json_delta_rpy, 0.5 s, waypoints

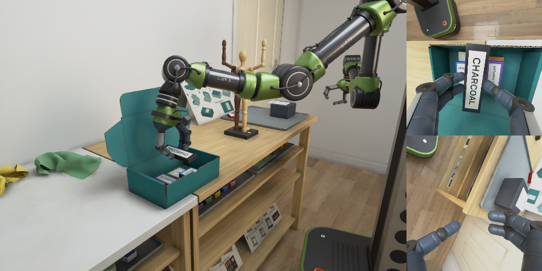R 213 -467 99, 59 14 -79, 73 32 60, 42, tips 0 -30 129, 12 29 131, -12 29 130. L 606 581 122, -9 -24 -97, 29 92 -25, 30, tips 0 24 145, 12 -24 146, -12 -24 146. Base. Camera 203 1250 436, 40 -86 -32, -91 -42 -1

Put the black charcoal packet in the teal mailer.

{"right": {"position": {"x": -0.8, "y": -0.6, "z": -0.1}, "thumb": {"thumb_x": 0.0, "thumb_y": 0.0, "thumb_z": -0.1}, "index": {"index_x": 0.0, "index_y": 0.8, "index_z": 0.1}, "middle": {"middle_x": 0.0, "middle_y": -0.1, "middle_z": 0.1}}, "left": {"position": {"x": 11.5, "y": 32.5, "z": -2.2}, "rotation": {"roll": -0.7, "pitch": -1.3, "yaw": 4.3}, "grip": 0.12, "thumb": {"thumb_x": 0.0, "thumb_y": -13.1, "thumb_z": -4.0}, "index": {"index_x": 0.0, "index_y": 12.2, "index_z": -3.5}, "middle": {"middle_x": 0.0, "middle_y": 12.2, "middle_z": -3.5}}, "base": {"forward": -0.9, "left": 1.0, "turn_left": 0.0}}
